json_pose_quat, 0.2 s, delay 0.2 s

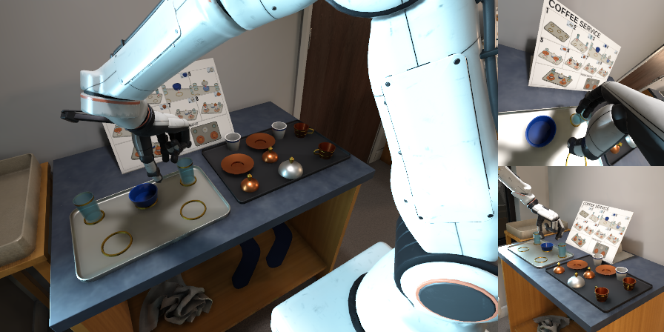R 613 242 918, 0 0 -100, 79 -61 0, 60, tips 21 25 177, 34 106 178, 9 107 178, -14 57 94, -30 55 85. Base. Camera 20 311 1348, 69 -38 -62, -50 -87 -2
{"arm": {"position": [0.613, 0.242, 0.918], "rotation": [0.001, -0.897, -0.443, -0.002], "gripper": 0.060, "thumb": [0.021, 0.025, 0.177], "index": [0.034, 0.106, 0.178], "middle": [0.009, 0.107, 0.178], "ring": [-0.014, 0.057, 0.094], "little": [-0.030, 0.055, 0.085]}, "base": [0.000, 0.000, 0.000]}

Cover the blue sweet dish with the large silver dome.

{"arm": {"position": [0.592, 0.161, 0.923], "rotation": [0.001, -0.823, -0.568, -0.001], "gripper": 0.032, "thumb": [0.021, 0.041, 0.177], "index": [0.034, 0.093, 0.178], "middle": [0.009, 0.094, 0.178]}}
